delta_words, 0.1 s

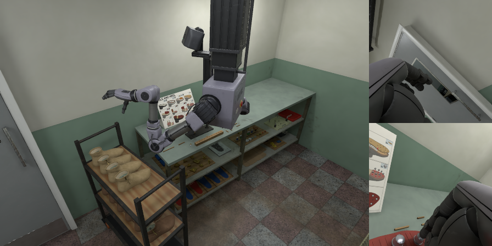R 164 1022 1829, 3 94 35, 26 -34 90, 0, tips 21 44 80, 20 47 125, 5 43 75, -11 40 66, -27 38 59. L -396 559 1089, -65 75 8, 70 64 -32, 96, tips 15 12 123, 26 -105 124, 5 -106 125, -16 -106 122, -40 -102 103. Base. Camera 1232, -2 54 84, 100 3 0

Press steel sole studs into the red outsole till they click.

R up 8t501500500i500501500m500500500r500500501l500500500 L right 0 B500500500
